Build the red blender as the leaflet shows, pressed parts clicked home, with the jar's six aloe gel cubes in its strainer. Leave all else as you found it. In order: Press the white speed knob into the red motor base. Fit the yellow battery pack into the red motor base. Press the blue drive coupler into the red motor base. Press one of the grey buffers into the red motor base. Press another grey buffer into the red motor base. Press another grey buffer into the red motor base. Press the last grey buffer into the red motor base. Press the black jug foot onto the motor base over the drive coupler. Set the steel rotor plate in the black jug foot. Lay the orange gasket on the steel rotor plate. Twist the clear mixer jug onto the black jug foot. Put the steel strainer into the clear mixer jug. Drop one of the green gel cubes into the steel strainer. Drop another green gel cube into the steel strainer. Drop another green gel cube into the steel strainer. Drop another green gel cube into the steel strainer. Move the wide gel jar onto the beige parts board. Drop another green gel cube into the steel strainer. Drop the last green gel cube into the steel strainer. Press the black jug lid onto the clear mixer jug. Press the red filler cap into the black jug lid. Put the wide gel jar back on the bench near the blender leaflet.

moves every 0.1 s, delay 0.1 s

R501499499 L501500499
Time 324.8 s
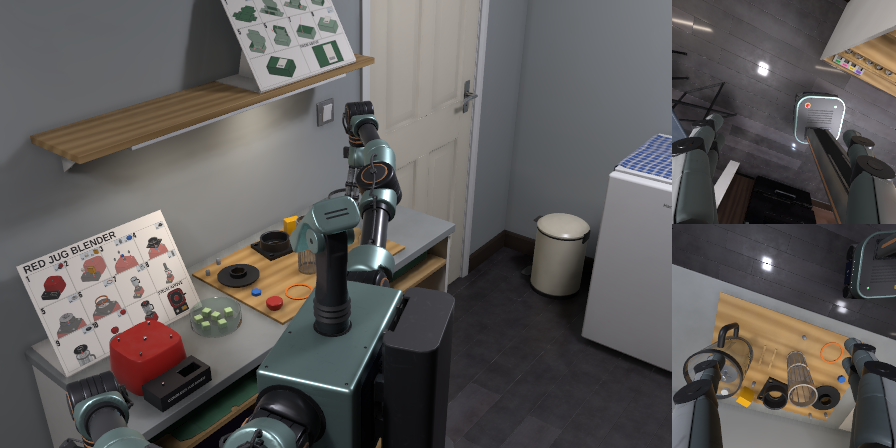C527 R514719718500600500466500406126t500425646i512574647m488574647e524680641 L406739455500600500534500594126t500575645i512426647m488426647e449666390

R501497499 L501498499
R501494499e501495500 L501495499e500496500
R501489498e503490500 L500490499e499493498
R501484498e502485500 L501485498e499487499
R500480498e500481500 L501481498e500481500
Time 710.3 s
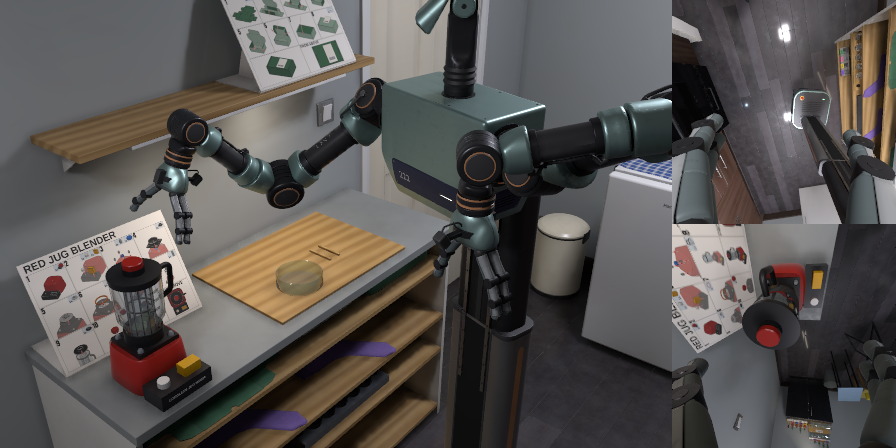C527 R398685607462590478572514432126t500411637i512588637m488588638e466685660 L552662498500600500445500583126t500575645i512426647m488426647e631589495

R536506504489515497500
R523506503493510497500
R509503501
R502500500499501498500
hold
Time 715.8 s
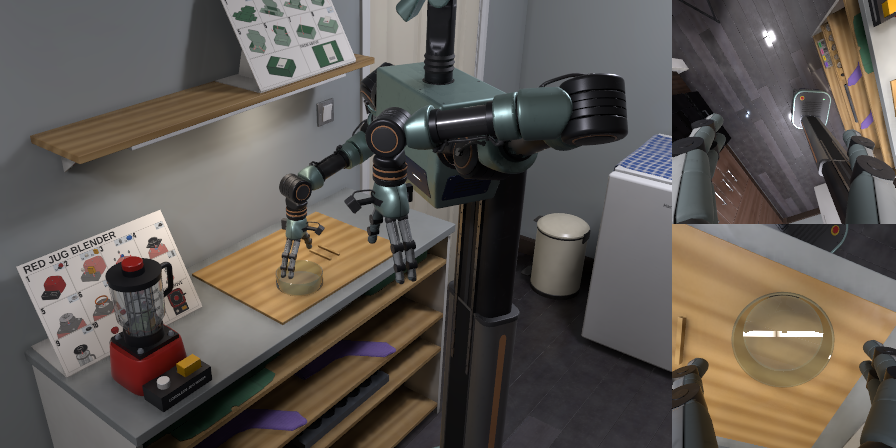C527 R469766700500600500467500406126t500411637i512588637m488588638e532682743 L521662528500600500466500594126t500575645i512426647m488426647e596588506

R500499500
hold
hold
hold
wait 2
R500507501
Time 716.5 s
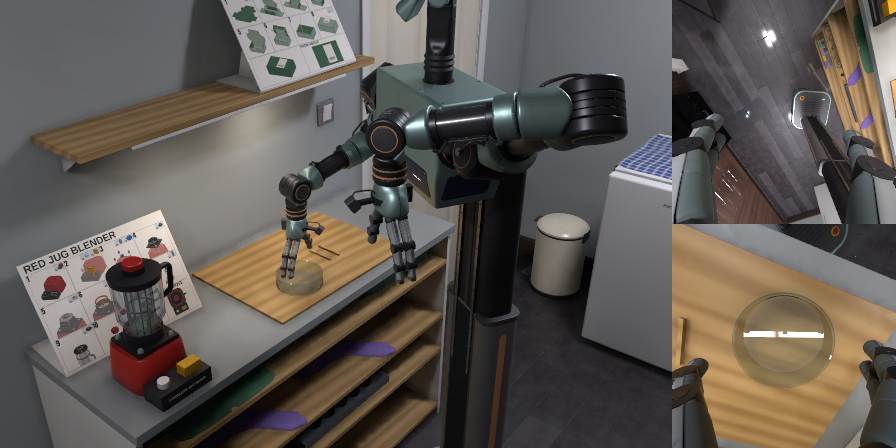C527 R469766700500600500467500406126t500411637i512588637m488588638e531682743 L521662528500600500466500594126t500575645i512426647m488426647e596588506

R500514501
R501518500
R501519500
R501517500
R501514500
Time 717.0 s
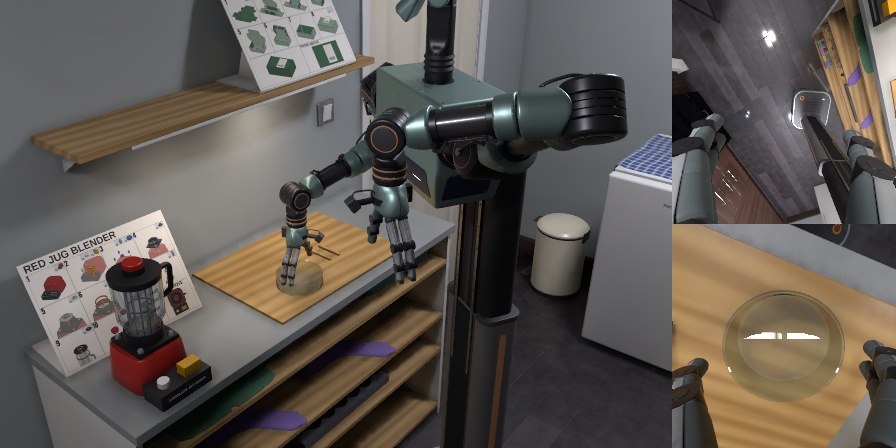C527 R469774701500600500467500406126t500411637i512588637m488588638e535690735 L521662528500600500466500594126t500575645i512426647m488426647e596588506

R501508501
hold
hold
R501499500
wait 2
R500499500
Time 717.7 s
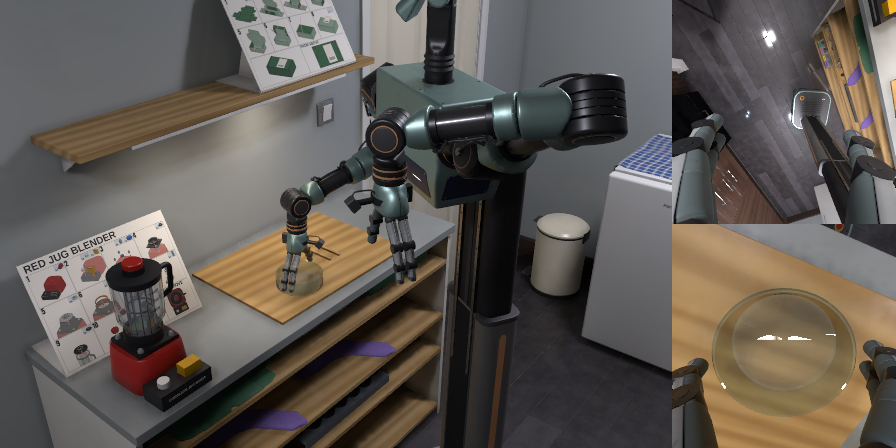C527 R469777701500600500467500406126t500411637i512588637m488588638e535691734 L521662528500600500466500594126t500575645i512426647m488426647e596588506

R500500499
hold
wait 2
Rt500504503i500497503m500495503
hold
Rt500504503i500496503m500496503
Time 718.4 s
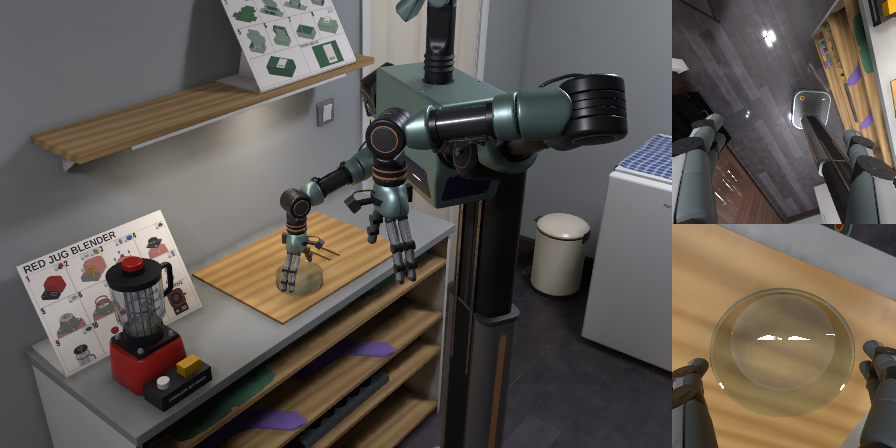C527 R469777700500600500467500406126t500413638i512587639m488586639e535691733 L521662528500600500466500594126t500575645i512426647m488426647e596588506

Rt500505503i500494504m500497503
Rt500505503i500494504m500497503
Ri500494503m500495503
Rt500503502i500494503m500493504
Rt500503502i500494503m500493504
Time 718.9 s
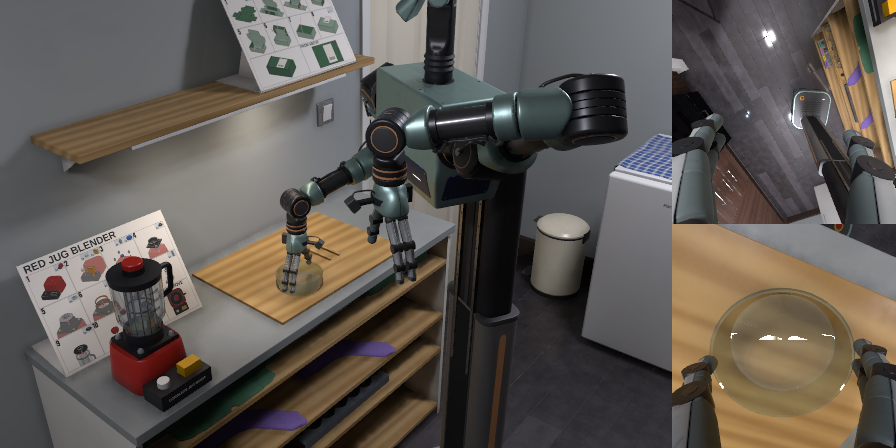C527 R469777700500600500467500406126t500419642i512580643m488581643e535691733 L521662528500600500466500594126t500575645i512426647m488426647e596588506

Rt500503502m500494503
Rt500500499i500501500m500498501
Rt500506502i500497501m500494502
Rt500513505i500492503m500490503
Rt500516506i500488504m500487504
hold
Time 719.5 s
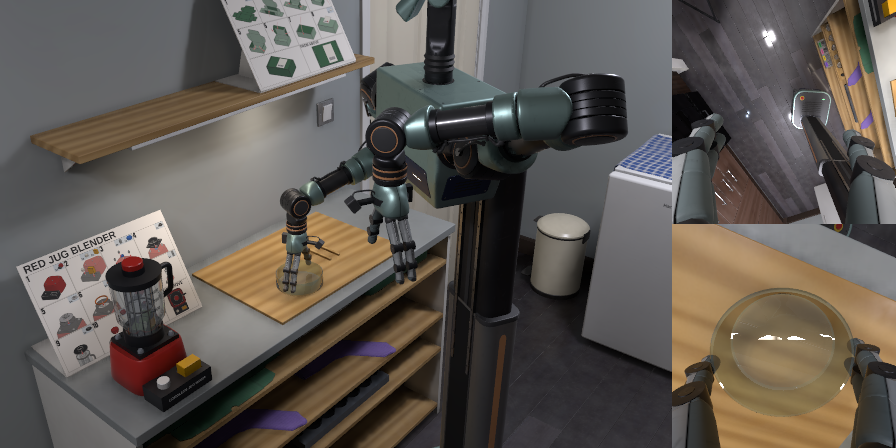C527 R469777700500600500467500406126t500422643i512575646m488575646e535691734 L521662528500600500466500594126t500575645i512426647m488426647e596588506

R500498500t500517506i500487504m500486505
R501494501i500488504
R501491501500500501500
R501490501
R501492501
R501495501
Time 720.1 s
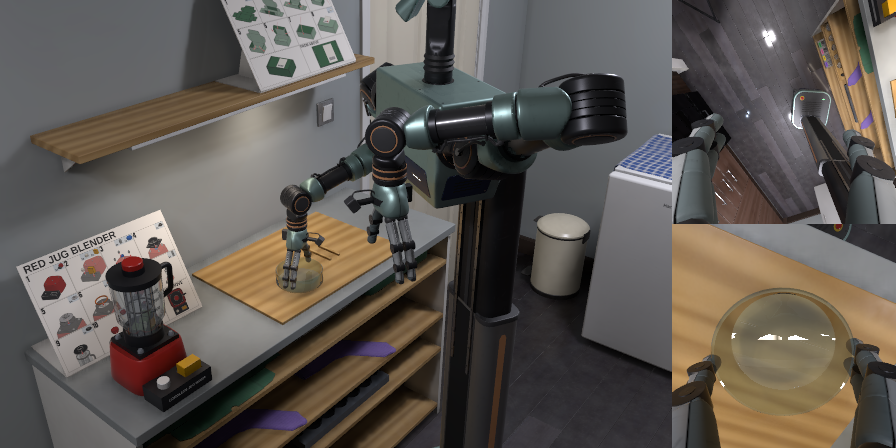C527 R469774701499600500467500406126t500422643i512575646m488575646e535689736 L521662528500600500466500594126t500575645i512426647m488426647e596588506

hold
hold
hold
R492498493
R483497486
R474497480
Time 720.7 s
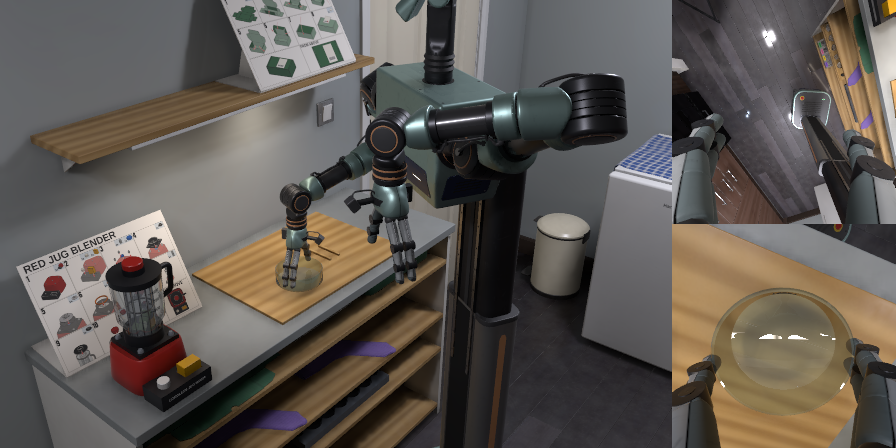C527 R468773700500600500467500406126t500422643i512575646m488575646e534690735 L521662528500600500466500594126t500575645i512426647m488426647e596588506

R470499477
R468499475500501500500
R467498474
R468498475
R467499474
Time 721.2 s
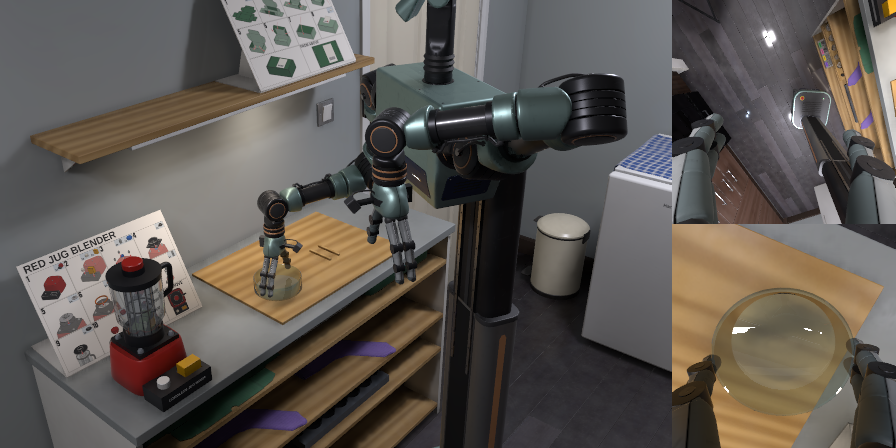C527 R452773687500600500466500406126t500422643i512575646m488575646e525702717 L521662528500600500466500594126t500575645i512426647m488426647e596588506

R468499475
R468498475
R468498475
R467498474
R467498474
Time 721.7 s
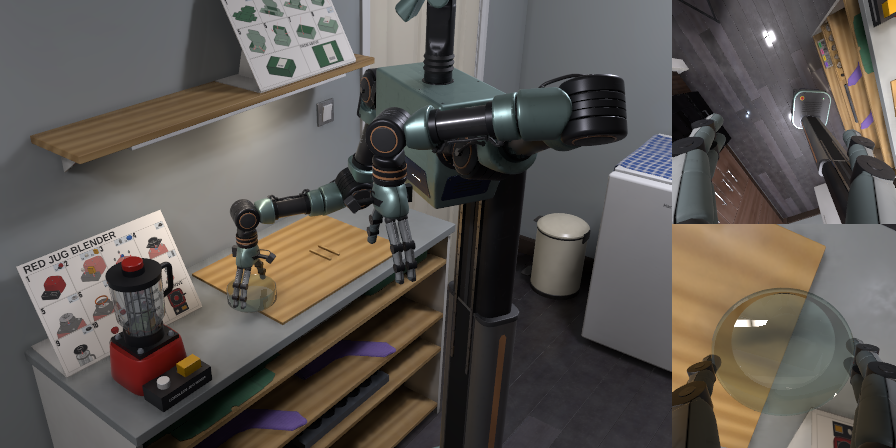C527 R432773672500600500466500406126t500422643i512575646m488575646e506707694 L521662528500600500466500594126t500575645i512426647m488426647e596588506

R468499475
R469499476
R470500478499501500500
R477501483
R485502489
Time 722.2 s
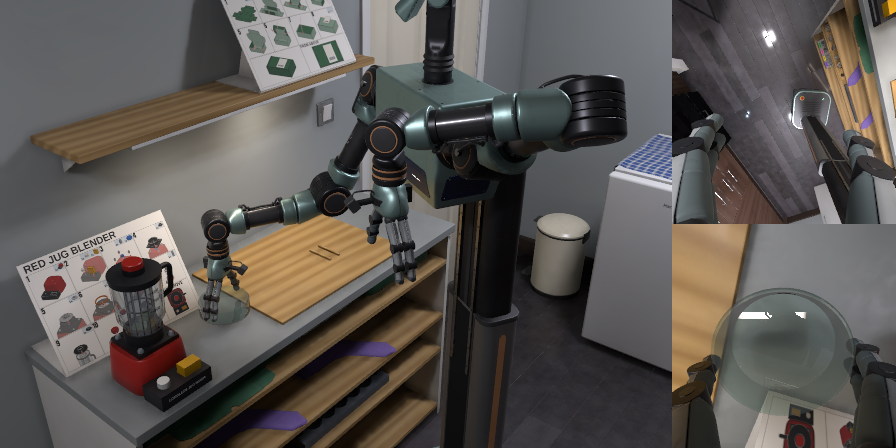C527 R415774659500600500465500406126t500422643i512575646m488575646e490701679 L521662528500600500466500594126t500575645i512426647m488426647e596589506

R494502494
R499500499
hold
hold
hold
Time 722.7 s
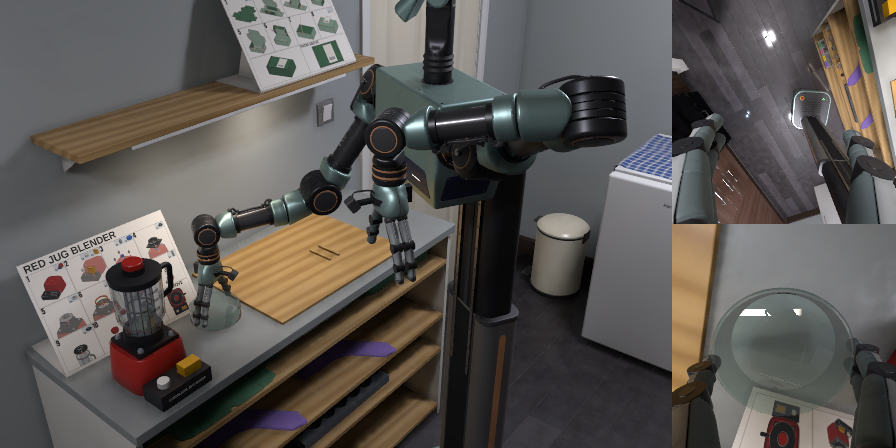C527 R413775656500600500465500406126t500422643i512575646m488575646e488700677 L521662528500600500466500594126t500575645i512426647m488426647e596589506

hold
R500499502
hold
hold
R501498501
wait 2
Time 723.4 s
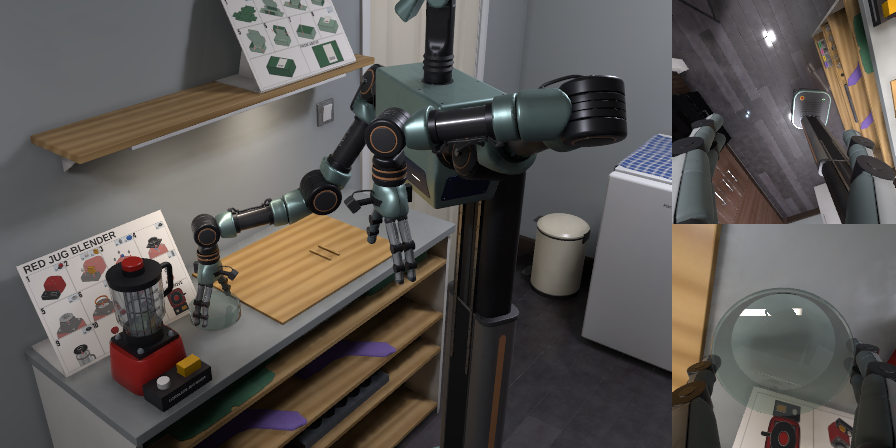C527 R412775656500600499465500406126t500422643i512575646m488575646e488700678 L521662528500600500466500594126t500575645i512426647m488426647e596589506

R501505500501500500500
R502510500
R502511500
R502509501
R501504501
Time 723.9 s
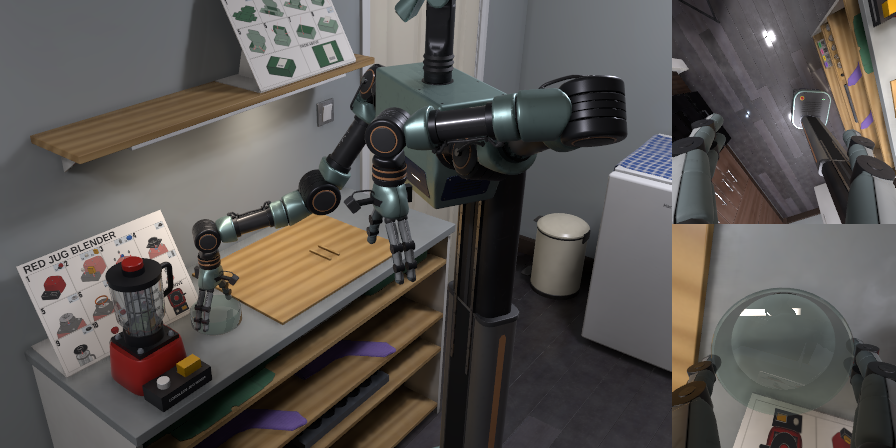C527 R413779656500600500465501406126t500422643i512575646m488575646e487699677 L521662528500600500466500594126t500575645i512426647m488426647e596589506

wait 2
R501500500t500513505i500492503m500490503
Rt500504502i500497501m500497501
Rt500499500i500501500m500501500
Rt500498499i500502500m500502499
Rt500498499i500503499m500503498
Rt500497498i500503498m500503497
Rt500490493i500510493m500511492
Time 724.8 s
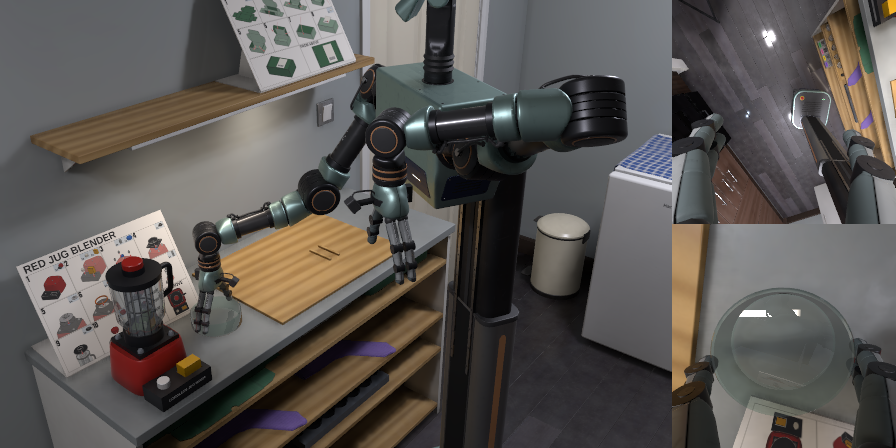C527 R413780656500600501465501406126t500419642i512578645m488578645e486699676 L521662528500600500466500594126t500575645i512426647m488426647e596589506

Rt500492495i500509494m500509495
Rt500496497m500506497
Ri500502498
hold
hold
R501497501
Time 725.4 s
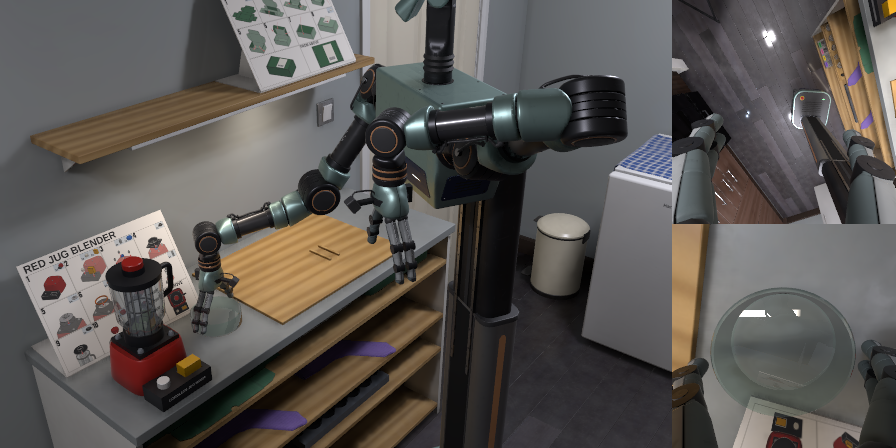C527 R413780656500600500465500406126t500411637i512587638m488587639e487699676 L521662528500600500466500594126t500575645i512426647m488426647e596589506

R501487501
R501476501
R501473501
R501477500
R501486500
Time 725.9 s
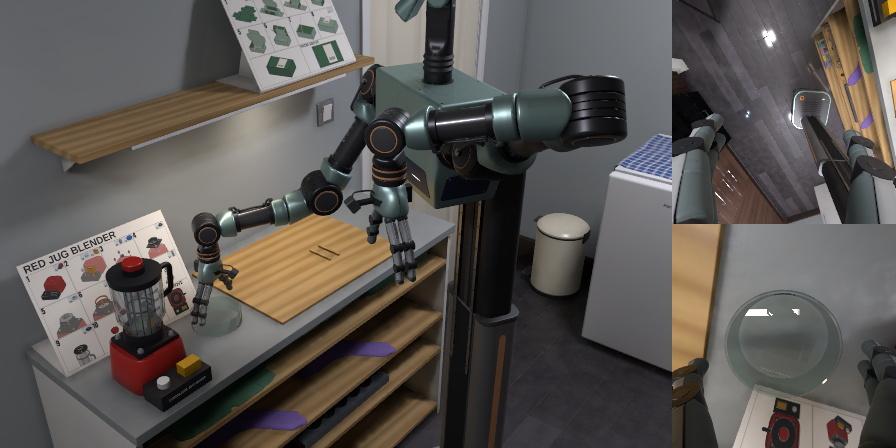C527 R413772656500600500465500406126t500411637i512587638m488587639e488700678 L521662528500600500466500594126t500575645i512426647m488426647e596589506

R501495501
hold
hold
R510494499
R521488497
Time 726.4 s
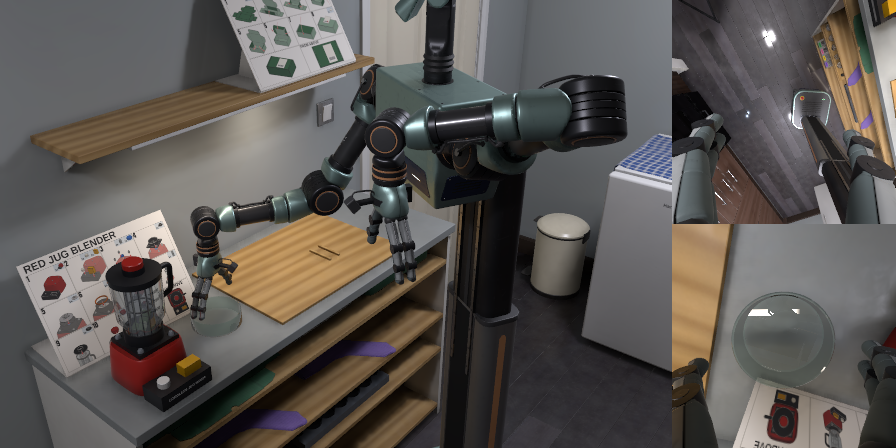C527 R414768656500600500465500406126t500411637i512587638m488587639e490701678 L520662528500600500466500594126t500575645i512426647m488426647e596588506

R535484494
R546482492
R552482491
R553482491
R550483491
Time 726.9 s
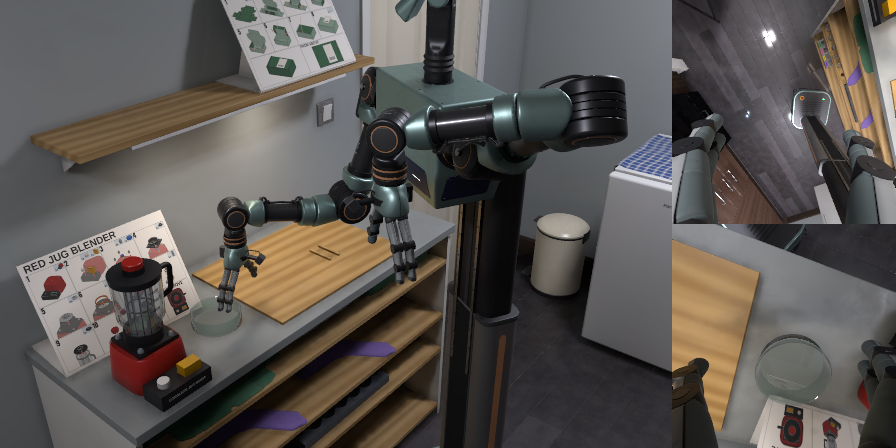C527 R434760652500600500465500406126t500411637i512587638m488587639e506708680 L521662528500600500466500594126t500575645i512426647m488426647e596589506

R544485492
R532489495
R522493497
R512496499
hold
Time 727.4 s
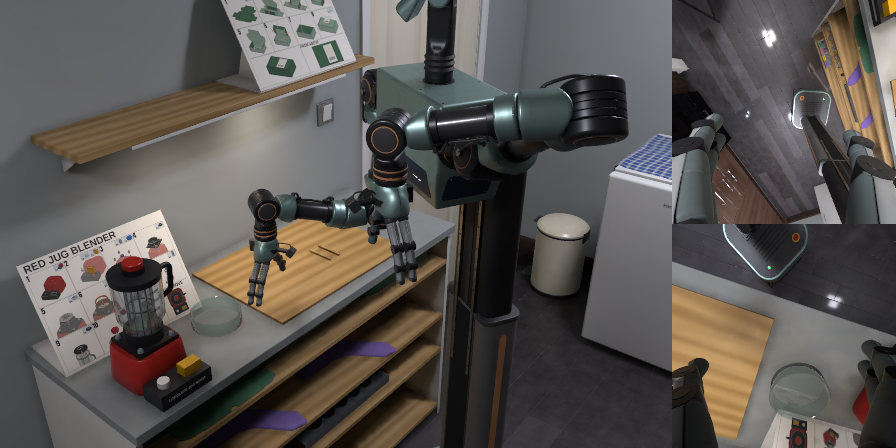C527 R452754649500600500465500406126t500411637i512587638m488587639e525711676 L521662528500600500466500594126t500575645i512426647m488426647e596588506

hold
hold
hold
hold
hold
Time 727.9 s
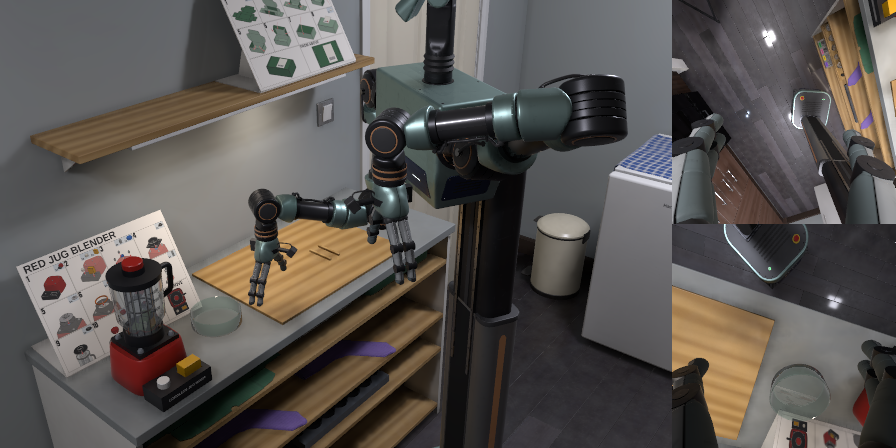C527 R453754649500600500465500406126t500411637i512587638m488587639e526711675 L521662528500600500466500594126t500575645i512426647m488426647e596588506

hold
hold
hold
hold
hold
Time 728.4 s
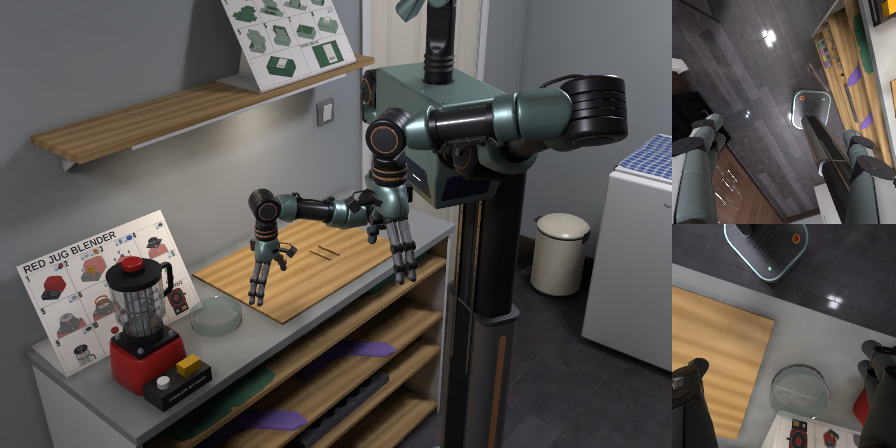C527 R453754649500600500465500406126t500411637i512587638m488587639e526711675 L521662528500600500466500594126t500575645i512426647m488426647e596588506

done
